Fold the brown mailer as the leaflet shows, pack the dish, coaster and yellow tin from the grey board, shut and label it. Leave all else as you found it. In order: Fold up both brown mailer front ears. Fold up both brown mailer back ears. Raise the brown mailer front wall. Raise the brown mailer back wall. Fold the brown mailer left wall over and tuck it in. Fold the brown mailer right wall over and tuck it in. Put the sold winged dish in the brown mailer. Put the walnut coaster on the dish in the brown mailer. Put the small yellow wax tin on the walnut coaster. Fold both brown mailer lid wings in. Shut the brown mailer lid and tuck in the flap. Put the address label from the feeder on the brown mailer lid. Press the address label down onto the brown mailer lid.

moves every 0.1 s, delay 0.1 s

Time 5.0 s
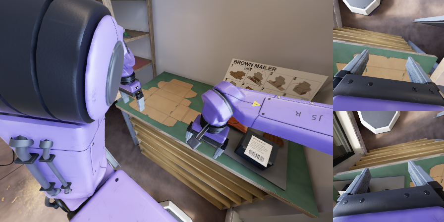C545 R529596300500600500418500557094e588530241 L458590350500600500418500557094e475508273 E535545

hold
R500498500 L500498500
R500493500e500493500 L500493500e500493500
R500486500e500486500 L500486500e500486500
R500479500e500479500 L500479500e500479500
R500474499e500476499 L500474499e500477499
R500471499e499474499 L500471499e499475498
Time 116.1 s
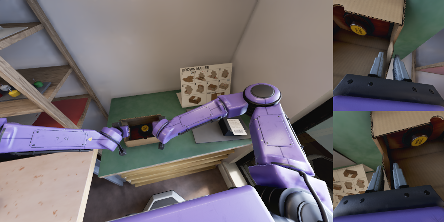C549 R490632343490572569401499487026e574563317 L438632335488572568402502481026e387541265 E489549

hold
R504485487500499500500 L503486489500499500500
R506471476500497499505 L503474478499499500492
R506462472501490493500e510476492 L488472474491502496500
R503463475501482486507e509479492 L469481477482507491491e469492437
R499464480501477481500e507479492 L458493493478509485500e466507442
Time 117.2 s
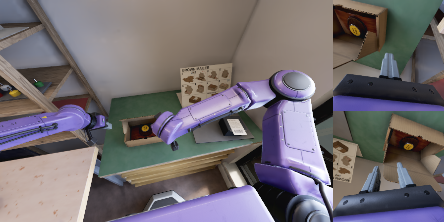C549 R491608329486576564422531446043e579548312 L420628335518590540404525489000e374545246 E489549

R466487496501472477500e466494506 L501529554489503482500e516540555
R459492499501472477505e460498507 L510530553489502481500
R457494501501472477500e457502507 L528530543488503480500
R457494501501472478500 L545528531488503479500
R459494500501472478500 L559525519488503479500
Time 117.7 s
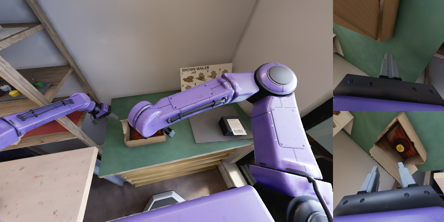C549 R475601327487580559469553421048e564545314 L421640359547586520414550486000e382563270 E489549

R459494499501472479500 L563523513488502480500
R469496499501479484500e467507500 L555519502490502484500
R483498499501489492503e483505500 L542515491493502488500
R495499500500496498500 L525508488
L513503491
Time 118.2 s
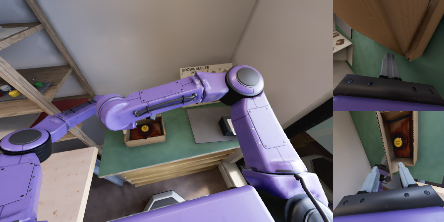C549 R459599327490583555515556418051e547547314 L445650363570572504431569478000e397579284 E489549

L504499497500500499500
L501500499
hold
hold
hold
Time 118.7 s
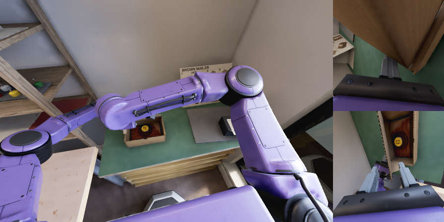C549 R459599327490583555515556419051e547547314 L448651361572570503433570478000e396580283 E489549

hold
hold
R498512509
R496524518500500500479
R496529521e497522507
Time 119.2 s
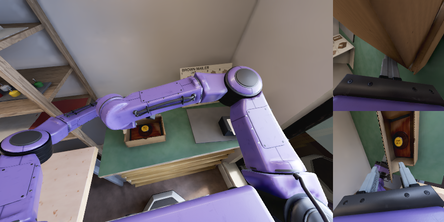C549 R459601329490583555515556419050e547548315 L448651361572570503433570478000e396580284 E489549

R497524517501500500464e498520506
R499515510e499513504
hold
R500506503
hold
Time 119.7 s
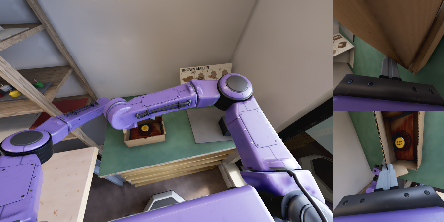C549 R458609334490582556515557419002e545555317 L448651362571570504432570478000e396580284 E489549

Re501515504
Re500526506
Re500535507
Re500537506
R500507502506500501500
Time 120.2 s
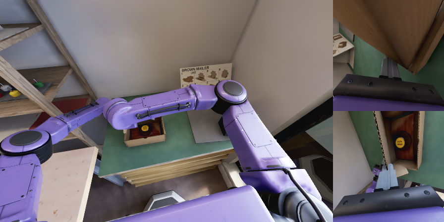C549 R458608334490582556515557419002e546561318 L448651362571570504432570478000e396580284 E489549

R500509500515500503500
R501512497525500504500e497501500
R501514496531500505500e491501499
R501515496533500506500e483502497
R501515498534500506500e476505495
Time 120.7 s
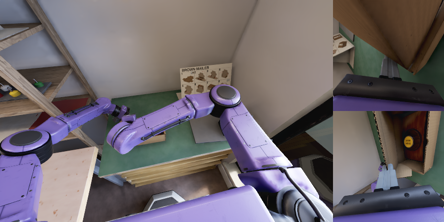C549 R458611332485559579510581442002e544565319 L448651362571570504433570478000e396580284 E489549

R501516500534500505500e472510494
R501516501534500505500e471521493
R501516502533500505500e475530494
R500516502533500505500e484548494
R500515503532500506500e495557494
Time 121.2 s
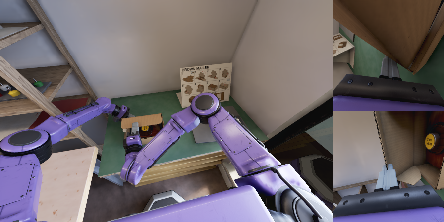C549 R459616330482505598501600495002e532572316 L448651362571570504433570478000e396580284 E489549

R499514502531500506500e504565491
R500512502525500504500e507551491
R501508502517500502500e505533492
R501501501499500499500e505506500
R501494500481500496500e507481508 L500500499
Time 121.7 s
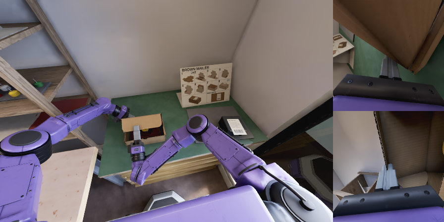C549 R458621330483464592494593535002e532597312 L448651362572570504433570478000e396580283 E489549

R502490497468500494500e510467513
R502488495463501493518
R503487485463501493500
R505484474464500493500
R506478465465499494500e508492503
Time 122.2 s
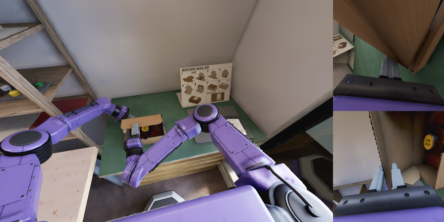C549 R459616327482515597503599486020e537586316 L448651361572570503433570478000e396580283 E489549

R507474463465500494500e501467504
R505472476470501494500e501455504 Le500501500
R501474494475501495500e507459503 Le500501500
R498475511479501496500e513470503
R497476517480500497510e512483502
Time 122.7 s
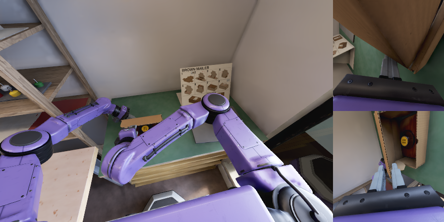C549 R461605317486560579511580442020e539574318 L448651362572570503433571478000e396580284 E489549

R497480521481500497500
R496488524481500497511
R495495528482500497500
R494498530482500497500e498515501
R495499524486500498500
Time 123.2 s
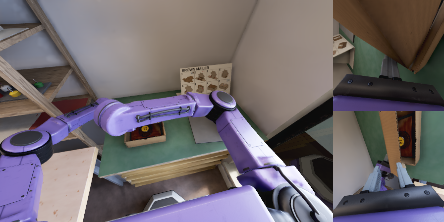C549 R459599328490581557515558420041e543572319 L448651361572570503433570478000e396580284 E489549

hold
hold
hold
hold
R498520509497499499528
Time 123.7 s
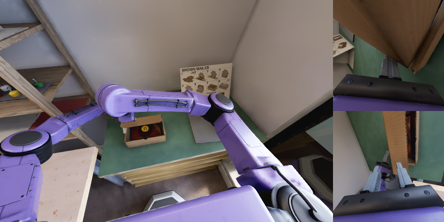C549 R458598332491587549516550415041e542574319 L448651361572570503433570478000e396580283 E489549

R497539516492499498500e499530498
R498548513488499497500e498534497
R499542503486500498500e497528496
R500536498489500498500
R500532499492500499500
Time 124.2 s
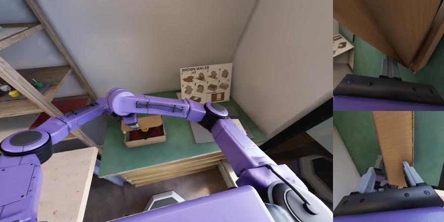C549 R457614335493593535518536408069e542585318 L448651361572570503432570478000e396580283 E489549

R500530503
R500528504499500500497e501520496
R500527505
R500526504501500500495
R500523503503500500500
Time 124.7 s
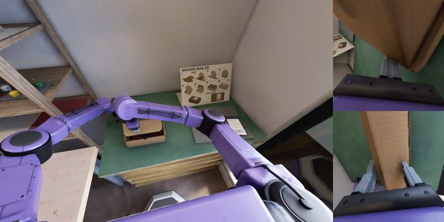C549 R457627336494595530518530407061e542593316 L448651362572570503433570478000e396580283 E489549

R500521501504500501495e503514496
R500520500504500501500e503514496
R501519499503500500504e503513496
R501516499
R501513499501500500510
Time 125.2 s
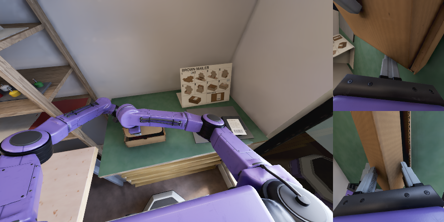C549 R457636336494594534518534408061e543599315 L448651362572570503433570478000e396580284 E489549

R501514496
R501513494499500500500
R502510493494500499497
R501506494488500498500e496501499
R501502495484500497500e493499499
